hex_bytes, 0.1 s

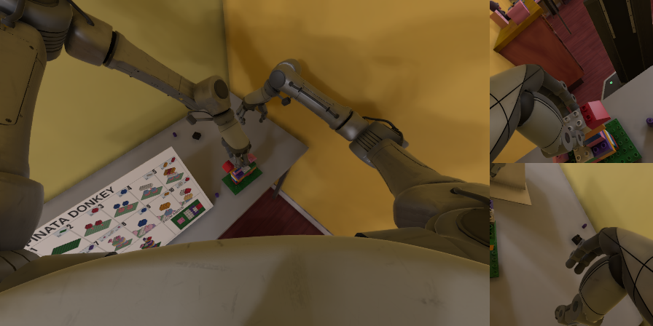R 32 558 528, 0 100 0, -100 0 1, 58, tips 13 14 134, 26 88 135, 7 88 135, -10 44 71. L -34 531 316, -1 100 -1, -66 0 75, 26, tips 15 -29 134, 25 -71 135, 6 -71 134, -11 -47 60. Base. Camera 712, 0 87 50, 100 0 0

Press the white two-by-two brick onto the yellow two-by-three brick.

8008008008008008007178008008008008008008008008008008008008008027EC800800800BE180080D8008007F18008007F1801800800800800800800
